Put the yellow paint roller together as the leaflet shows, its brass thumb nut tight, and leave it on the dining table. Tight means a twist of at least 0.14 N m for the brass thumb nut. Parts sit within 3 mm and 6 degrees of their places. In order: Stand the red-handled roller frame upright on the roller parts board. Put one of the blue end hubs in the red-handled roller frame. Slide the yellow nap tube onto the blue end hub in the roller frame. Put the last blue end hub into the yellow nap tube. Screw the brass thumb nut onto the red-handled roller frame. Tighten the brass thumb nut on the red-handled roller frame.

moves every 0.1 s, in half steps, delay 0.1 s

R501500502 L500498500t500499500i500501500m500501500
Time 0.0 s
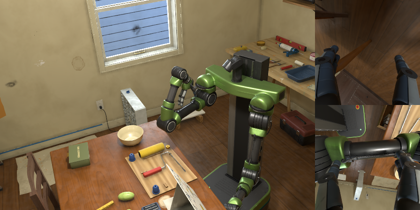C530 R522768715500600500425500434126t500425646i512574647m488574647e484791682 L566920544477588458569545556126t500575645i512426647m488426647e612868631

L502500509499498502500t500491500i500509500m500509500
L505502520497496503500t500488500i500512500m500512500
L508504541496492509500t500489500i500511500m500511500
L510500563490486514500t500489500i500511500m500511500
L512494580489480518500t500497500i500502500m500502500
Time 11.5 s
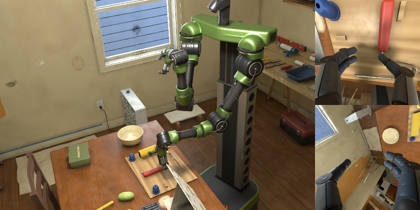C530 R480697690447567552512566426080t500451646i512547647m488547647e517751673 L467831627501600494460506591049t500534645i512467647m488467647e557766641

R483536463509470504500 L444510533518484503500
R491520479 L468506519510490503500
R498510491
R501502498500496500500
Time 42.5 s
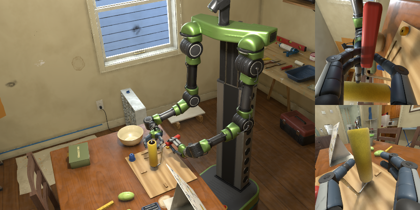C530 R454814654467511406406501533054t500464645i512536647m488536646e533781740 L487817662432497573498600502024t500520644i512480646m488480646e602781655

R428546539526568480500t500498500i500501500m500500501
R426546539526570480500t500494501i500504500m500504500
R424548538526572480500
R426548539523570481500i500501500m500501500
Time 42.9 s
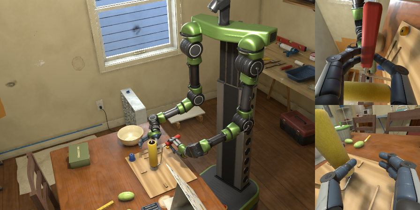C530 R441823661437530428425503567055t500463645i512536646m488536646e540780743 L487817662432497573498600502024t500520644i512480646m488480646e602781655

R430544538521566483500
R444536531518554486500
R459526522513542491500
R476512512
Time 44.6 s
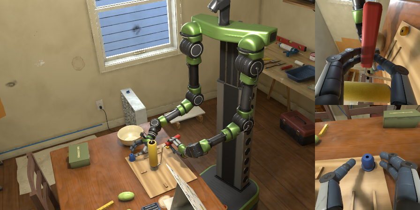C530 R425837666419544461456500590056t500463645i512536646m488536647e535781741 L487817662432497573498600502024t500520644i512480646m488480646e602781655

R484530492
R487524495
R493518496
R496510499
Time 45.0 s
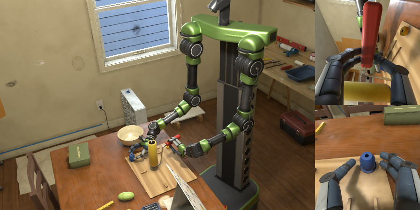C530 R423841665419544461456500590056t500463645i512536646m488536647e530781739 L487817662432497573498600502024t500520644i512480646m488480646e602781655

R498504499
hold
hold
hold
Rt500504500i500496500m500496500
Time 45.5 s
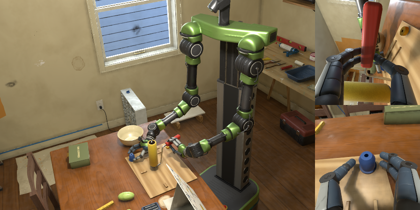C530 R422841665419544461456500590055t500464645i512536646m488535647e530781739 L487817662432497573498600502024t500520644i512480646m488480646e602781655

Rt500512500i500488500m500488500
Rt500512500i500488500m500488500
Rt500512500i500488500m500488500
Rt500503499i500498499m500497499
Rt500513496i500491498m500490497
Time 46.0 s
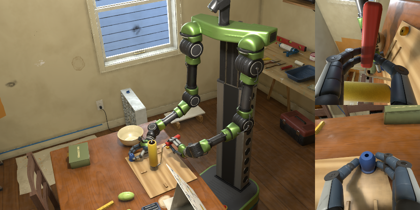C530 R422841665419544461456500590033t500475646i512525647m488525647e530781739 L487817662432497573498600502024t500520644i512480646m488480646e602781655

Rt500524490i500482494m500482493
Rt500530486i500476492m500476491
R502496501i500477491
R502490501t500528487i500476491m500475491
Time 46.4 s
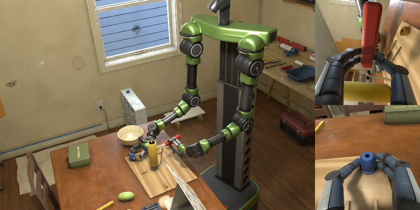C530 R422841665419544461456500590029t500478644i512524646m488524646e530781739 L487817662432497573498600502024t500520644i512480646m488480646e602781655

R502480501
R504464499497500495500
R507448498491500487500
R512440495480502472500
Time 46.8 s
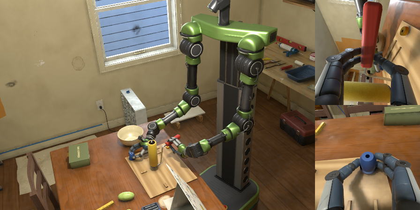C530 R423837665420545460457503590029t500478644i512524646m488524646e531781740 L487817662432497573498600502024t500520644i512480646m488480646e602781655

R517438492470502457500
R524438488461502442500
R528438487457500433500
R533438484454500428500
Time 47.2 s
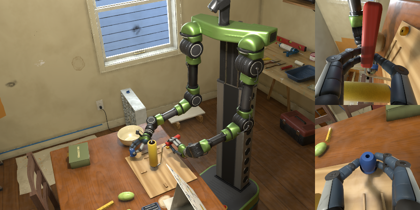C530 R426827663435558451463532587029t500478644i512524646m488524646e533781740 L487817662432497573498600502024t500520644i512480646m488480646e602781655

R535436484455500424500
R537436485455500424500
R535436484458500423500
R533436484458498423500
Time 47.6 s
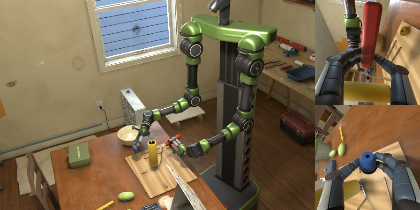C530 R433817660463566435485565575029t500478644i512524646m488524646e531781740 L487817662432497573498600502024t500520644i512480646m488480646e602781655

R531436485458498423500
R530438489458498423500
R530440489458500423500
R529440491458500423500
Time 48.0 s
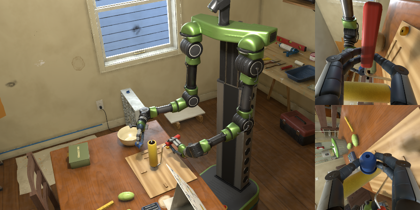C530 R438807657492559420517580557029t500478644i512524646m488524646e528780739 L487817662432497573498600502024t500520644i512480646m488480646e602781655

R529442491458498423500
R532444490458498423500
R532446490458496423500
R534446488458496423500
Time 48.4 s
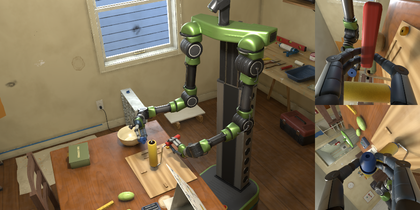C530 R443798655512540409548577541029t500478644i512524646m488524646e527780738 L487817662432497573498600502024t500520644i512480646m488480646e602781655

R537448485458496423500
R538448481458496423500
R539450477458494423500
R540452473458492423500
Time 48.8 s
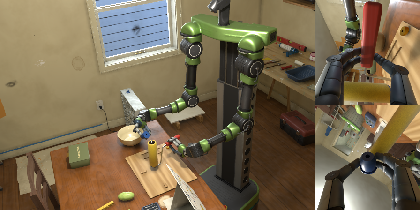C530 R449789652526509404578557526029t500478644i512524646m488524646e529781739 L487817662432497573498600502024t500520644i512480646m488480646e602781655

R541456469460492424500
R539462469461492426500
R535466470464492431500
R529476476471494443500
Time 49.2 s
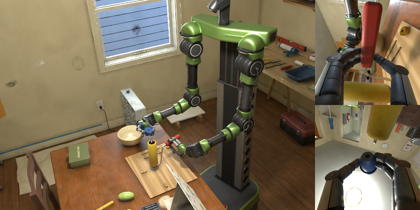C530 R455781647527475407595523521029t500478644i512524646m488524646e533781740 L487817662432497573498600502024t500520644i512480646m488480646e602781655

R521484483480496458500
R513492491490498475500
hold
hold
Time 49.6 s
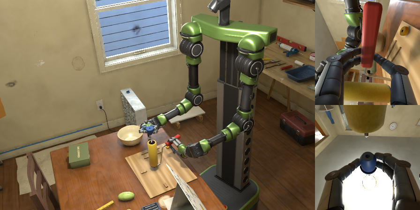C530 R458778644521459411598502522029t500478644i512524646m488524646e535781742 L487817662432497573498600502024t500520644i512480646m488480646e602781655

hold
hold
R505500497
R504502491498500501500
R507506481496500501500t500527488i500475490m500474490
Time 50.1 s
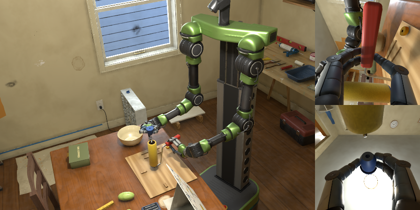C530 R458779644520458411598502522029t500478644i512524646m488524646e535781742 L487817662432497573498600502024t500521644i512480646m488480646e602781655

R508510475
R509512471496500501500
R507514475496500501500
R507516481
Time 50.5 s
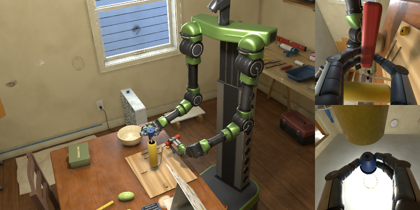C530 R459781639521456413598503522029t500478644i512524646m488524646e533781740 L487817662432497573498600502024t500520644i512480646m488480646e602781655

R505520489498500501500
R503522495
R502520499
R502522501
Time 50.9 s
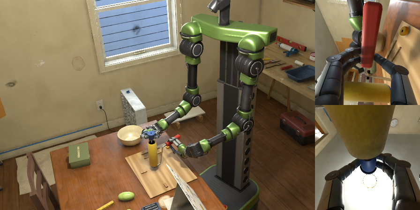C530 R459785638521455413598504522029t500478644i512524646m488524646e531781739 L487817662432497573498600502024t500520644i512480646m488480646e602781655

R501522502
R501522502
R501520502
R502518501
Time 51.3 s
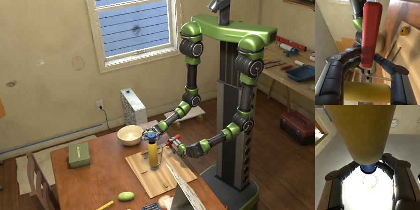C530 R459788638521455413598504522029t500478644i512524646m488524646e529781738 L487817662432497573498600502024t500521644i512480646m488480646e602781655

R502512501t500521492i500481493m500480493
Rt500507498i500493498m500493498
Rt500499500i500501500m500501500
Rt500498500i500502500m500502500
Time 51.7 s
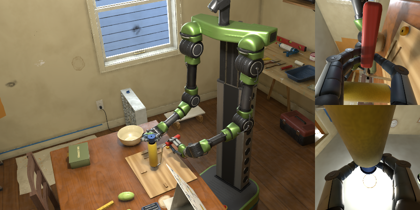C530 R459789638521455413598504522033t500475644i512525646m488525646e529781737 L487817662432497573498600502024t500521644i512480646m488480646e602781655

Rt500498500i500502500m500502500
hold
Rm500501500
hold
R503498503
R506498502
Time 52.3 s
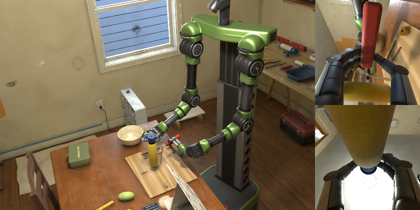C530 R459790638521455413598503522036t500474644i512526646m488527646e529781737 L487817662432497573498600502024t500521644i512480646m488480646e602781655

R508500502t500496500i500504500m500504500
R510500503t500494500i500505500m500505500
R512502503t500493501 Lt500472487i500524490m500523491
R514506504t500493501i500506500m500505500
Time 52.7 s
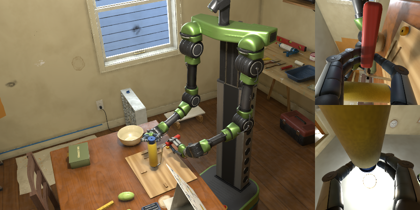C530 R461790638521455413598503522046t500468645i512531646m488532646e530781738 L487817662432497573498600502024t500520644i512480646m488480646e602781655

R514508504
R509512504
R505514503t500496500i500504500m500504500
R499512502i500504500m500504500
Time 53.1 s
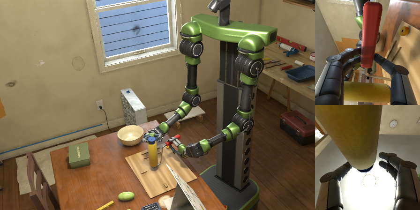C530 R462792639521455413598503522056t500463645i512535646m488535646e530781738 L487817662432497573498600502024t500520644i512480646m488480646e602781655

R496506499t500496500i500504500m500504500
R494504498t500494500i500505500m500505500
R492502498
Rt500498500
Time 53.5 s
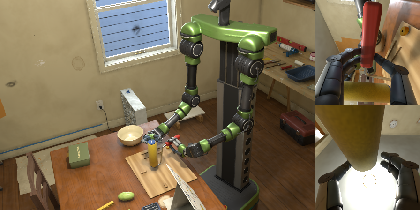C530 R461793639521455413598503522066t500457645i512540646m488540646e529781737 L487817662432497573498600502024t500520644i512480646m488480646e602781655

hold
hold
hold
R499498512
R496498524
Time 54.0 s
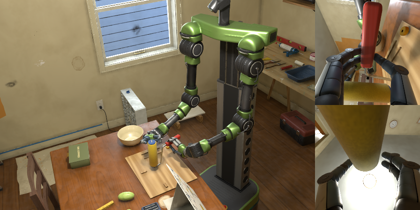C530 R460793639521455413598503522066t500457645i512541646m488541646e528780737 L487817662432497573498600502024t500520644i512480646m488480646e602781655

R493498544
R491498558501498504500t500504500i500496500m500496500
R491502566507494514500t500512500i500488500m500488500
R498506565512490526500t500508500i500493500m500493500
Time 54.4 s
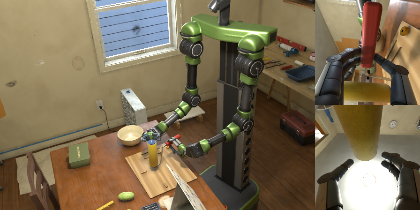C530 R458793647523457413597506523059t500461646i512537646m488537646e530781739 L487817662432497573498600502024t500520644i512480646m488480646e602781655

R505516559521484540500t500508499i500494500m500494500
R515524553528480553500t500503500m500498500
R520532549534476558500t500507498i500495499m500494499
R525538548538472561500t500519495i500485497m500485497
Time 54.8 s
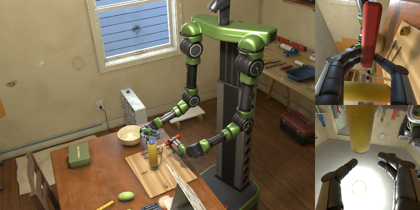C530 R461798657543482411588530537042t500471645i512530646m488530646e529781739 L487817662432497573498600502024t500520644i512480646m488480646e602781655

R527540548540470562500t500503500i500498500m500498500
R529542549539468564500t500510498i500491499m500491499
R531538547537468563500t500490503i500505502m500506502
R531536547535468563500
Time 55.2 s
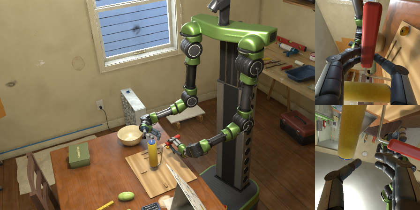C530 R465805664556515419569546556027t500479643i512523645m488523646e527780739 L487817662432497573498600502024t500520644i512480646m488480646e602781655

R532534545535468563500m500506501
R532532545535468563500
R531532547535466563500
R531532547535466563500i500501500
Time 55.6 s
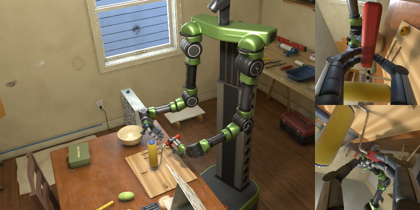C530 R471813673557555439534552578042t500470645i512528647m488529647e529781739 L487817662432497573498600502024t500520644i512480646m488480646e602781655

R531536547535466563500
R531538547536466561500
R532542543538466559500
R533546540538464559500
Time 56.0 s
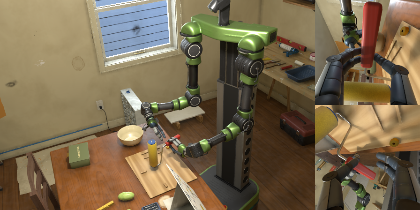C530 R475819680544580460505542590042t500470645i512529647m488529647e535781741 L487817662432497573498600502024t500520644i512480646m488480646e602781655

R533552533539462558500
R534554529537460557500
R533552523535460555500
R530546518530462551500
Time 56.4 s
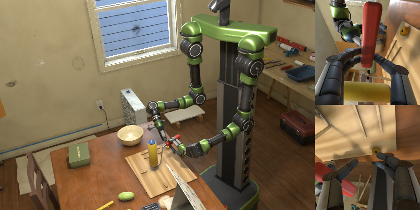C530 R480829686520597487474518595042t500470645i512529647m488529647e543780745 L487817662432497573498600502024t500520644i512480646m488480646e602781655

R523536514524468541500
R516526510517476529500
R511514507510486517500
hold
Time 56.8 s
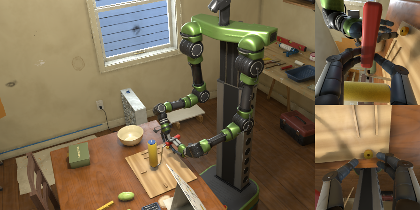C530 R482834688501600500457501590042t500470645i512529647m488529647e548779749 L487817662432497573498600502024t500520644i512480646m488480646e601781655

hold
hold
hold
R501516498
R501534498498498501500
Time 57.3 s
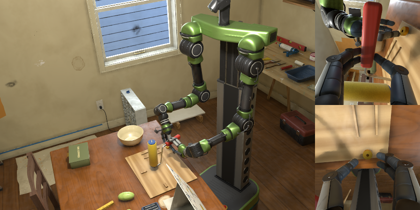C530 R482835688500600500457500590042t500470645i512529647m488529647e548779750 L487817662432497573498600502024t500520644i512480646m488480646e601781655

R501546498
R502546501
R502532501
hold
